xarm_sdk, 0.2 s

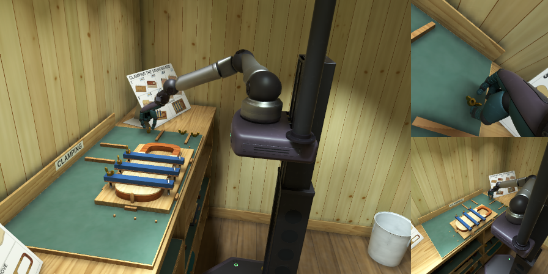R 576 -330 50, 0 0 -100, 99 -11 0, 16, tips 15 25 124, 15 69 125, 6 44 74, -10 40 66, -21 39 59. Base. Camera 125 1067 647, 11 -91 -41, -99 -14 5
arm.set_servo_cartesian([576.2, -330.1, 50.0, -179.9, 0.2, 83.8])
arm.set_gripper_position(145)
arm.move_thumb(14.8, 24.8, 124.5)
arm.move_index(15.3, 68.6, 125.4)
arm.move_middle(6.2, 43.9, 74.3)
arm.move_ring(-9.9, 40.0, 66.0)
arm.move_little(-20.9, 39.3, 59.5)
base.move(0.0, 0.0, 0.0)

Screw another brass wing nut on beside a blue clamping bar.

arm.set_servo_cartesian([576.7, -329.7, 31.4, -179.9, 0.2, 83.8])
arm.set_gripper_position(144)
arm.move_thumb(14.9, 25.1, 124.6)
arm.move_index(15.2, 69.0, 125.5)
arm.move_middle(6.1, 43.4, 74.0)
arm.move_ring(-10.0, 40.1, 66.0)
arm.move_little(-21.3, 39.3, 58.9)
